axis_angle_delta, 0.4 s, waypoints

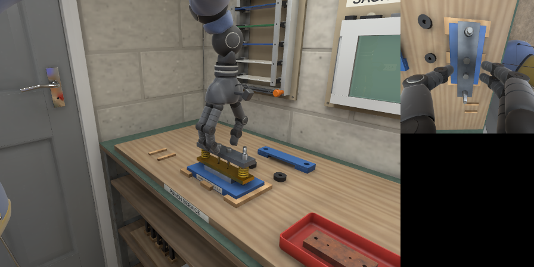R 721 73 902, -4 -1 -100, -94 -34 4, 59, tips 0 -41 176, 15 40 178, -15 40 178. Camera 450 -556 1170, 29 90 -34, 95 -32 -2

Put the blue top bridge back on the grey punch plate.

position: 2.2 0.4 4.2; rotation: -0.79 0.06 -0.62 0.1; gripper: 5.9; thumb: 0.0 0.0 0.0; index: 0.0 0.0 0.0; middle: 0.0 0.0 0.0
